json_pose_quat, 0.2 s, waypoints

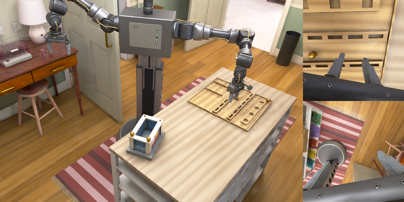R 345 -505 338, 0 0 -100, 0 -100 0, 110. L 286 615 96, 0 0 -100, 70 -71 0, 42. Base. Camera 1767 295 1141, -79 -11 -61, -17 99 3
{"right": {"position": [0.345, -0.505, 0.338], "rotation": [0.000, -1.000, 0.000, 0.000], "gripper": 0.110}, "left": {"position": [0.286, 0.615, 0.096], "rotation": [0.000, 0.925, 0.381, 0.000], "gripper": 0.042}, "base": [0.000, 0.000, 0.000]}

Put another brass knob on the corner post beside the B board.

{"left": {"position": [0.287, 0.614, 0.096], "rotation": [0.001, 0.926, 0.377, 0.001]}, "base": [0.011, 0.001, 0.105]}
